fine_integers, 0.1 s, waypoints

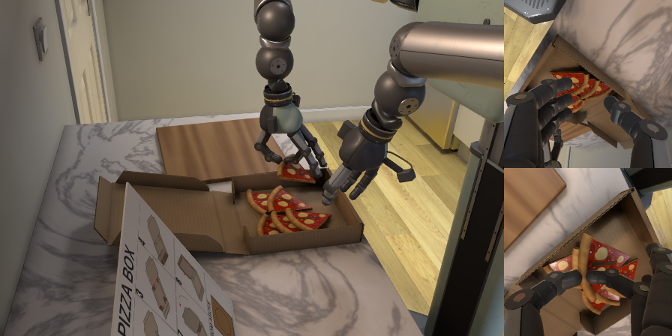R 418 -137 90, -11 9 -99, -74 66 15, 3, tips 0 -16 129, 23 79 145, 0 5 130, -23 80 144. L 401 70 144, 20 -29 -93, 86 51 3, 40, tips 0 30 145, 23 -28 147, 0 -28 146, -23 -28 147. Base. Camera 821 768 667, -29 -81 -51, -94 33 1
41752,-13663,9029,12594,-27974,-1992,342,0,-1620,12928,2303,7918,14473,0,493,13008,-2303,8024,14445,40093,7050,14414,13971,24294,-2222,3991,0,2997,14540,2303,-2830,14692,0,-2764,14650,-2303,-2778,14670,0,0,0

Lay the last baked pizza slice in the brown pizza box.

41532,-11823,7390,13835,-27305,-2095,0,0,-1089,12650,2303,7880,14490,0,-299,12490,-2303,7987,14463,40089,6984,14417,14008,24325,-2240,4017,0,2953,14532,2303,-2798,14686,0,-2819,14664,-2303,-2810,14698,-4,-16,-2
